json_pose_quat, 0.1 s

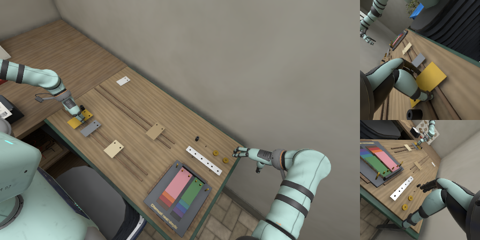R 554 -382 1026, 0 0 -100, 0 100 0, 81, tips 13 -10 103, 18 89 104, 3 90 105. L 297 333 874, -1 -1 -100, 0 100 -1, 36, tips 12 -5 105, 13 -71 106, 6 -37 62. Base. Camera 220 -240 1599, 47 24 -85, 61 -79 11
{"right": {"position": [0.554, -0.382, 1.026], "rotation": [0.001, 0.001, 1.000, 0.000], "gripper": 0.081, "thumb": [0.013, -0.010, 0.103], "index": [0.018, 0.089, 0.104], "middle": [0.003, 0.090, 0.105]}, "left": {"position": [0.297, 0.333, 0.874], "rotation": [0.003, -0.002, -1.000, 0.006], "gripper": 0.036, "thumb": [0.012, -0.005, 0.105], "index": [0.013, -0.071, 0.106], "middle": [0.006, -0.037, 0.062]}, "base": [0.000, 0.000, 0.000]}

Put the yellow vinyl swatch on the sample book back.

{"left": {"position": [0.297, 0.333, 0.876], "gripper": 0.020, "thumb": [0.013, -0.019, 0.104], "index": [0.014, -0.056, 0.104], "middle": [0.006, -0.037, 0.059]}}
